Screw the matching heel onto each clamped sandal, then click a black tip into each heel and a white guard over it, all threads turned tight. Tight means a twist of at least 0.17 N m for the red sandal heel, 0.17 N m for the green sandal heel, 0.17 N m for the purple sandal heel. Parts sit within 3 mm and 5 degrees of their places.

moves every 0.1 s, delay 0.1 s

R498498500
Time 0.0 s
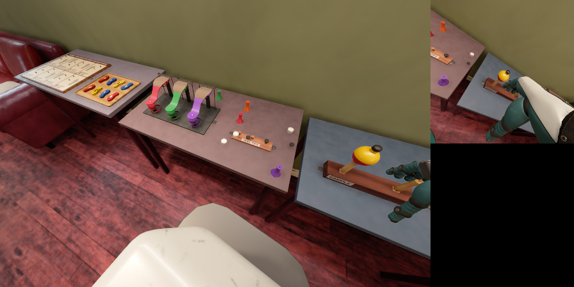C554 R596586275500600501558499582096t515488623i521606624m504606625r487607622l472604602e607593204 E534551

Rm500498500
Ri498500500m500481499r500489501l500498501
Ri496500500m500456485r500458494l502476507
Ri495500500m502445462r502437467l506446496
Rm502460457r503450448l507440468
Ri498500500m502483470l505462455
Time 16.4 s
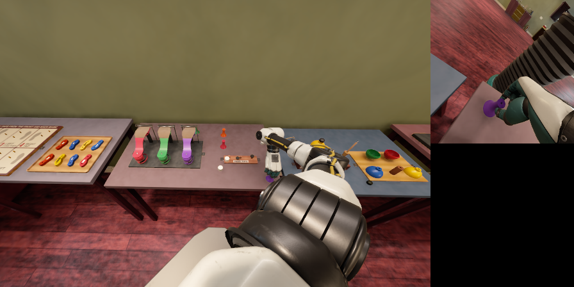C547 R577676358500600500496500400005t515534624i515563625m507544568r491540560l479540554e580593313 E456546

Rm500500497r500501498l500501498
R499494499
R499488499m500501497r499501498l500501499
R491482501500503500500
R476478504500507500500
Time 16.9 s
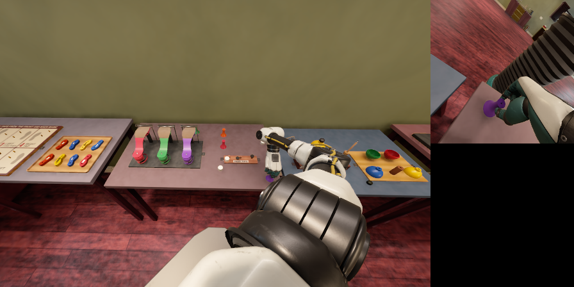C547 R577675358500600500496500400005t515534624i515563625m507545564r490541557l479541552e581591313 E456546

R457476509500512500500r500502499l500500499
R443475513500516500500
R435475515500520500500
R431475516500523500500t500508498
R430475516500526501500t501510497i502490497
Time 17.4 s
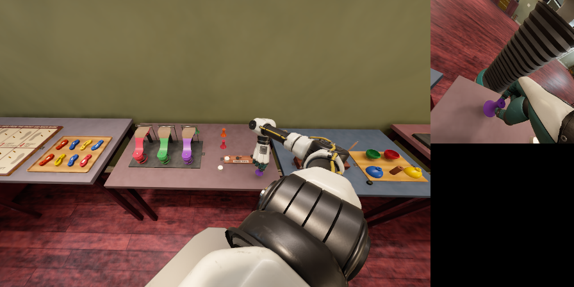C547 R558664364501600500476500403005t515534624i515563625m507545562r490543556l478542551e579589317 E456546

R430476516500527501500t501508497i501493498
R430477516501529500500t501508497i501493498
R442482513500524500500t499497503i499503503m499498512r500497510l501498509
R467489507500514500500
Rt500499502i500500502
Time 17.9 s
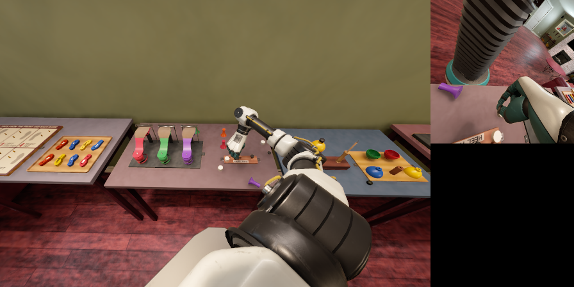C547 R525653372501600500435500424000t515541623i516556625m506543569r490540561l479540555e567597321 E456546

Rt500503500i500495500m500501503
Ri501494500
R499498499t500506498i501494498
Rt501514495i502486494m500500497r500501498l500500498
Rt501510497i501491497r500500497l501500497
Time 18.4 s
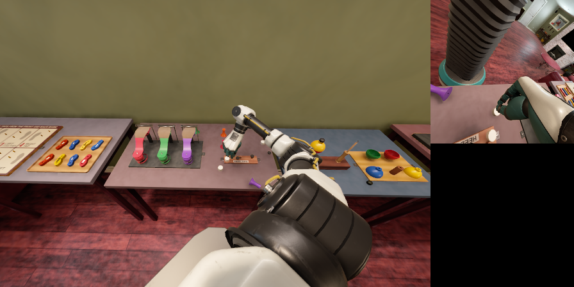C547 R524653373500600500434500425000t515542624i517553626m506544575r490540566l479539560e567597321 E456546

R501500497t501505498i501495498r500500498l501500498
R505503494500500501500t500496500i500503500m500499500
R512507489501499503500t500483500i499514500m500500502r500500502l500500502
R522514482503498506500t500478500i499520500
R531520475504497508500i499517500m500500502r500500502
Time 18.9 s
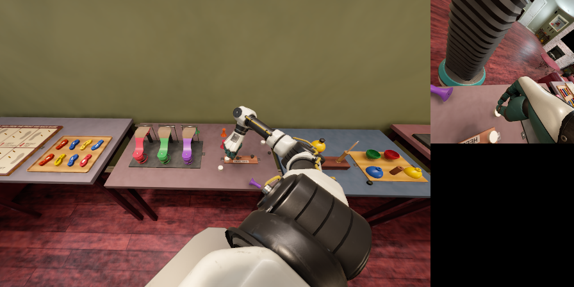C547 R525655371499600500434499425000t515538624i516557626m506543572r490540564l479539558e570595320 E456546

R537522471504496511500i499509500m500500501l500500501
R539521470505495513500
R541522469505494514500
R545524468506494514500
R547525467506495515500
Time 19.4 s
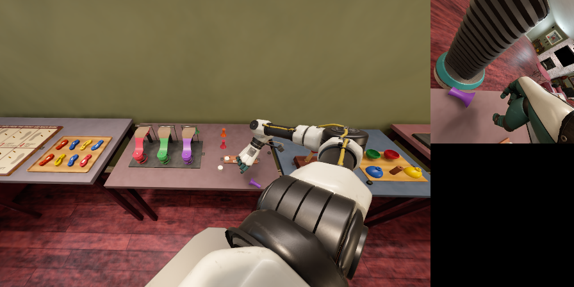C547 R541665359481598507441494420024t515520624i515574626m506543574r490540566l479539559e586573318 E456546

R546523469505495514500
R539519472504496511500
R528513479502497507500
R517508486502498504500
R507503493
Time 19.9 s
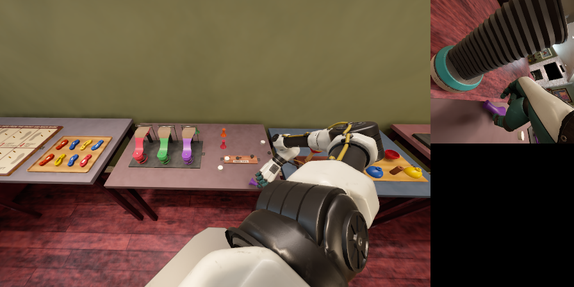C547 R560677345461591513448490415024t515520624i515574626m506543574r490540566l479539559e590571313 E456546

hold
hold
hold
hold
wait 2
R495501501501500500500
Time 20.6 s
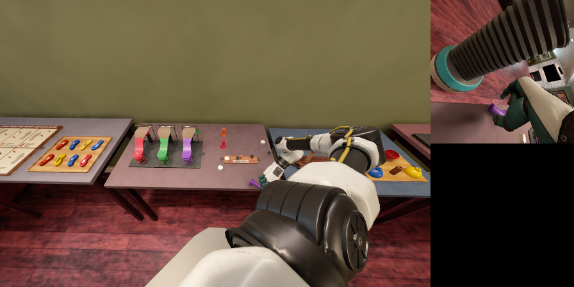C547 R562678344460591513449490415024t515520624i515574626m506543574r490540566l479539559e591572313 E456546

R492505502502500500500
R490510503504501500500
R491513502505501499500
R494513501505501499500
R497511500
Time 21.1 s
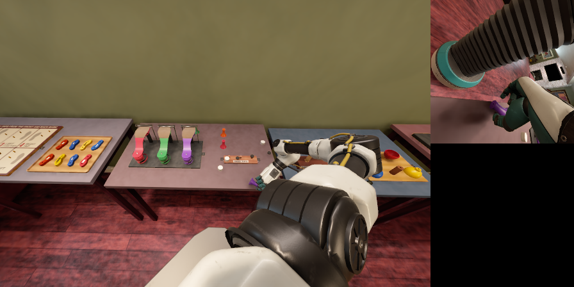C547 R558683346461590519448495415024t515520624i515574626m506543574r490540566l479539559e591578310 E456546

R499506499
R499501499501500500500
hold
hold
hold
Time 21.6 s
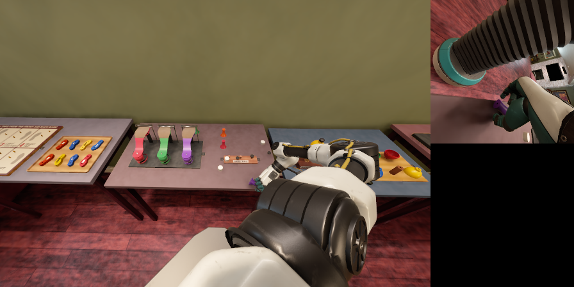C547 R558685346461590520448496415024t515520624i515574626m506543574r490540566l479539559e591580308 E456546

Rt500505500i500495500
hold
Rt500505500i500494500
Rt500504500i500494500
Ri500494500
Rt500503500i500494500
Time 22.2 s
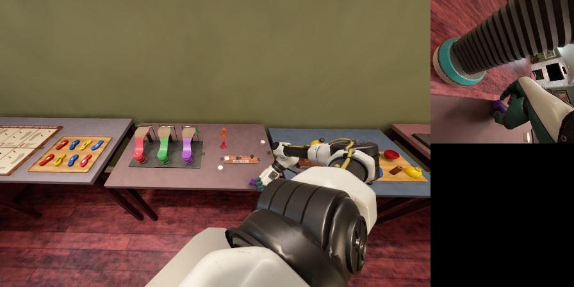C547 R559685346461590520448496415014t515526624i515567626m506543574r490540566l479539559e591580308 E456546

Rt500503500i500494500
Rt500504500i501494500
Rt500504500i501494500
Rt500502499i500495498
Rt501509498i502489496m500500498r500501498l500500498
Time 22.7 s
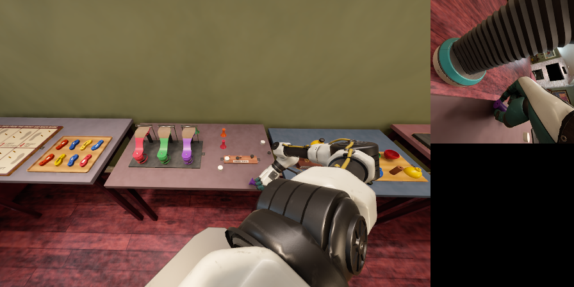C547 R559685346461590520448496415008t515529625i516560627m506543574r490540566l479539559e591580308 E456546

Rt502517495i503483493m500500497r500500497
Rt502520494i503483493m500500497r500500497l501500497
Rt502520494m500500497r500500497
Ri503483494m500500497r500500497l501500498
Rm500500497r500500497l500500498
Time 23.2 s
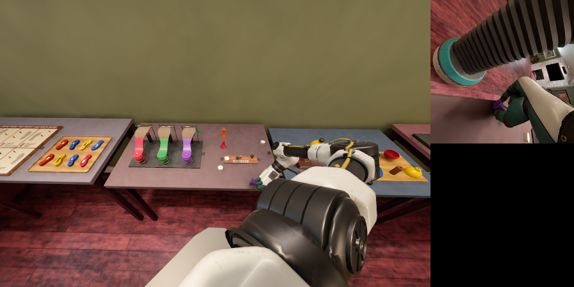C547 R559685346461590520448496415006t515530624i516557625m506544570r490540562l479539556e591580308 E456546

Rm500500497r500500497l500500498
hold
Ri502482493m500500497r500501497l500501498
hold
R499495500m500500497l500501498
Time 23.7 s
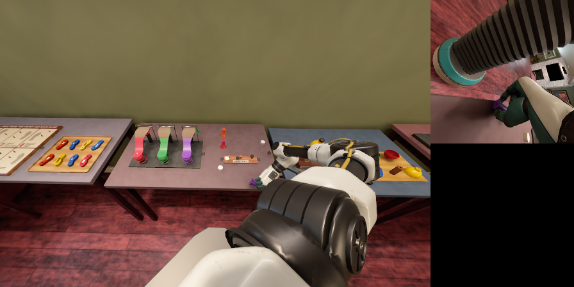C547 R559685346461590520448496415006t515530624i516558626m506544567r490540558l479540553e591580308 E456546

R499489500499501500500
R496484501495504500500m500501498r499501499l500501499
R491481504488509499500
R485481507481515499500
R482482509476519500500m500500499r500502499
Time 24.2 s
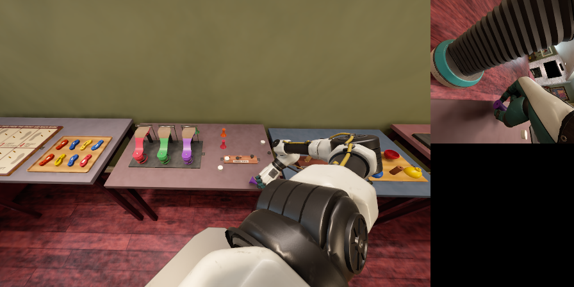C547 R557680346462592514442489420006t515530624i516558626m506545563r490542556l478541551e590577311 E456546

R480485509473520500500
R480488508473520500500
R481490508473520500500
R482492508473521500500
R482493508473521500500
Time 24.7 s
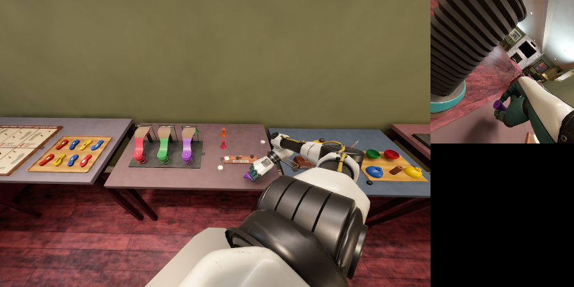C547 R549675350462592489422462450006t515530624i516558626m506545563r490543556l478542551e585587311 E456546

R482494508474520499500
R483494508474520499500
R483495507473521499500
R483496507473521500500
R483496507474521500500
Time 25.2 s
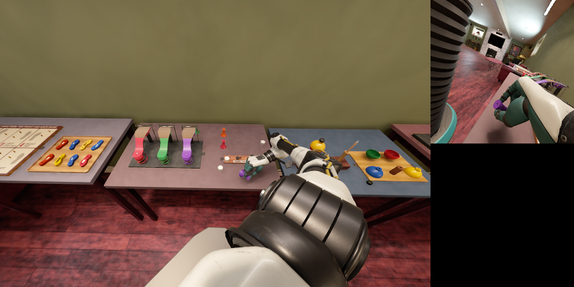C547 R541672353453579462413450504006t515530624i516558626m506545563r490543556l478542551e576598313 E456546

R483497506474520500500
R483497506473520499500
R482498505473520499500
R482498506474521499500
R481500505474521500500
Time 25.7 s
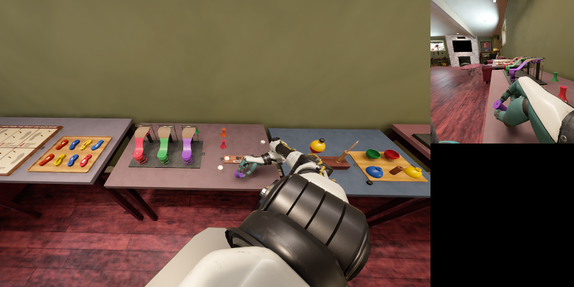C547 R533671356439561450421461547006t515530624i516558626m506545563r490543556l478542551e573601312 E456546

R480501506474521500500
R479503505474520500500
R480505505476518499500
R483506503481515499500
R488506502487510499500t503519493i503483493
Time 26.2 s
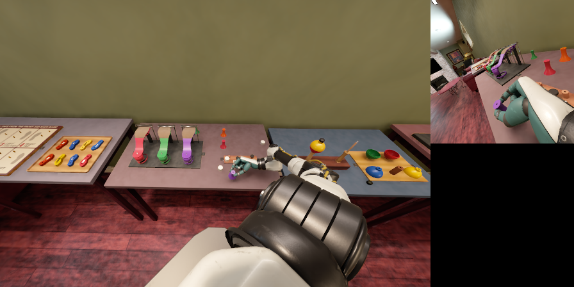C547 R523672360421537452445492583006t515530624i516558626m506545563r490543556l478542551e577604306 E456546

R493504500493506500500
R497502500
hold
hold
hold
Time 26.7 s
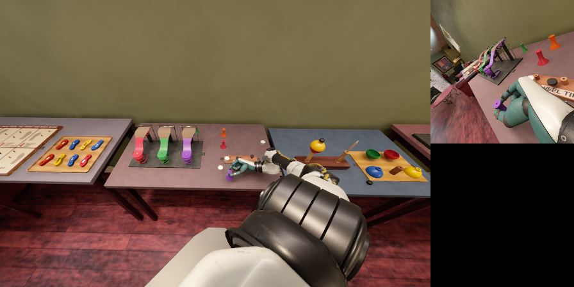C547 R520674360417533454452500587006t516530624i516558626m506545563r490543556l478542551e576605305 E456546

R499501499
R499504499
R498506499
R498506499
hold
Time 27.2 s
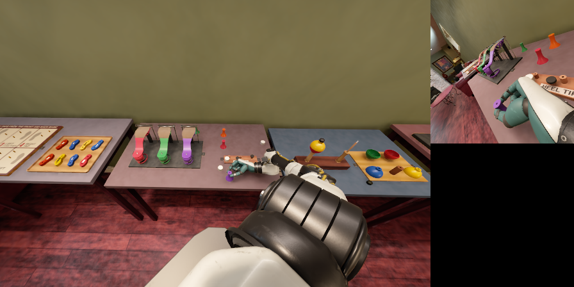C547 R520676361417533454451499587006t516530624i516558626m506545563r490543556l478542551e575606305 E456546

hold
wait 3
R499499500
R500499500
hold
hold
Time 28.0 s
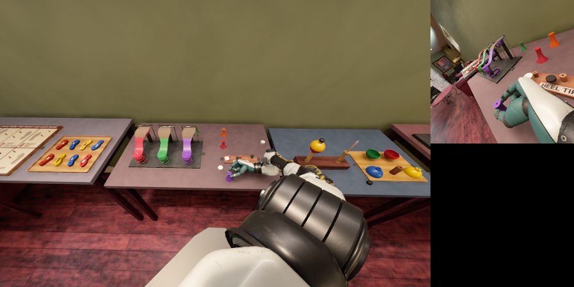C547 R520677361417533454451499587006t516530624i516558626m506545563r490543556l478542551e573607306 E456546

hold
Rt500509497i501491497
Rt499500500i500499500
Rt500498500i500502500
Rt500497500i499504500
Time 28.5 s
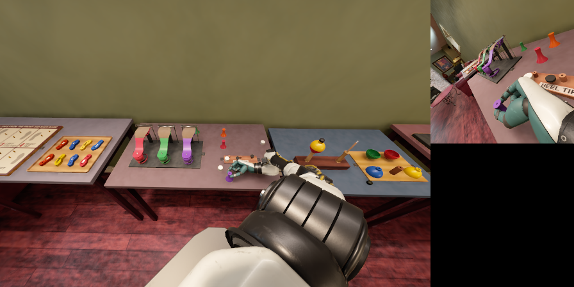C547 R521677361417533454451499587008t516528624i516559626m506545563r490543556l478542551e573607306 E456546

Rt500491500i499513499m500500502r500499502l500499502
Rt500489500i500514499m500497504r500496503l500499504
Rt500495500i500510500m500500505r500499505l500499503
Ri500503500m500500506r500499503l501499505
Rt500502500m500500506r500501505
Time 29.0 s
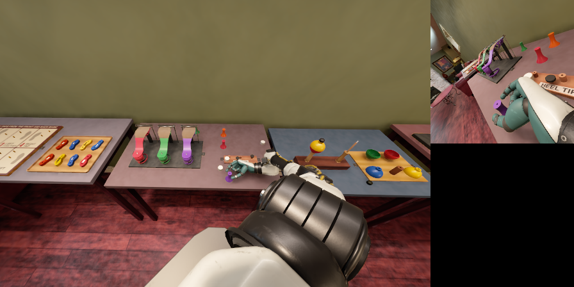C547 R521677361417533454451499587024t516519624i515574625m506544567r490541560l478540555e573607306 E456546

Rm500500506l501499504
Rm500500504r500501503l500500502
Rr500500502l500500501
hold
Rr500499501
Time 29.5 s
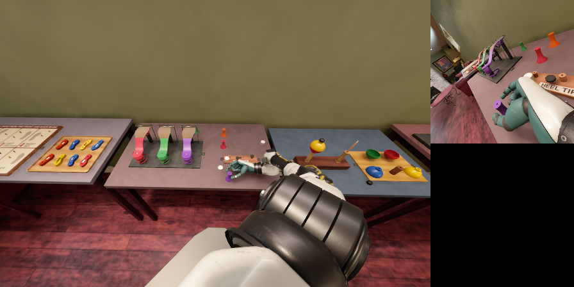C547 R521677361417533454451499587023t516521624i515573625m506544574r490541565l478539559e573607306 E456546

Rr500499501
hold
R499494500
R499488500
R499484500504497498500
R498485499510490496500
R497488500517483494500
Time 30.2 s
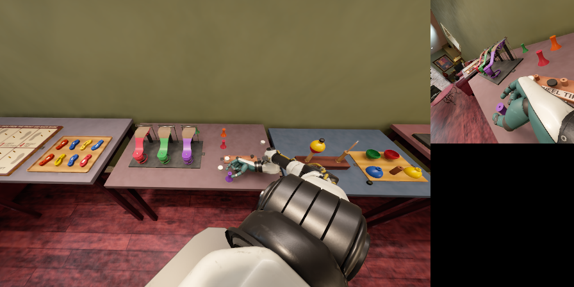C547 R521674361419536453449498586023t516521624i515573625m506544574r490540566l479539559e576605305 E456546

R496490500521479492500
R496491500523478491500
R496491499524477491500
R496492499524477492500
R496492499524477492500
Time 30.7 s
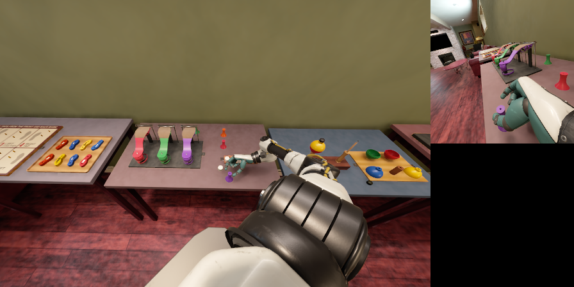C547 R520671360444563447422480559023t516521624i515573625m506544574r490540566l479539559e577600310 E456546

R497493498523478491500
R497493497523478491500
R497493497523477491500
R497493497524477491500
R497493496524477491500
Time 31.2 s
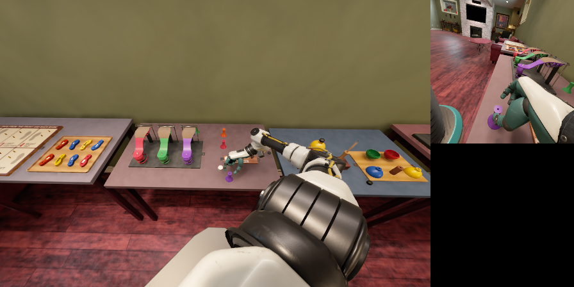C547 R520669360473588461404479518023t516521624i515573625m506544574r490540566l479539559e579595312 E456546

R497493496524477491500
R498494496522478492500
R498495496521479492500
R498496496518483494500
R498498497513488496500
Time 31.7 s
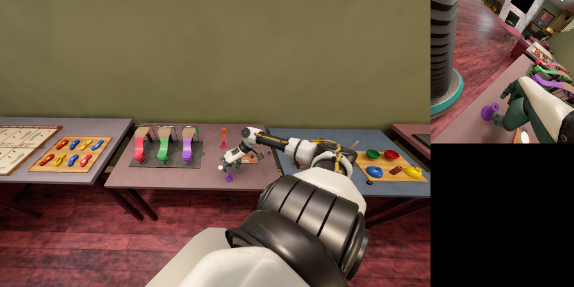C547 R521668360497600494404496473023t516521624i515573625m506544574r490540566l479539559e584586313 E456546

R499499498507493497500
hold
hold
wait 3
R499499499
R500500499
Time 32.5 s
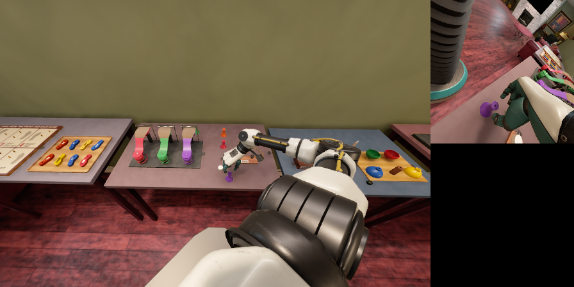C547 R521668360500600500405500467023t516521624i515573625m506544574r490540566l479539559e585585313 E456546

hold
hold
hold
R499498499
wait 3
R498503498
R497507498
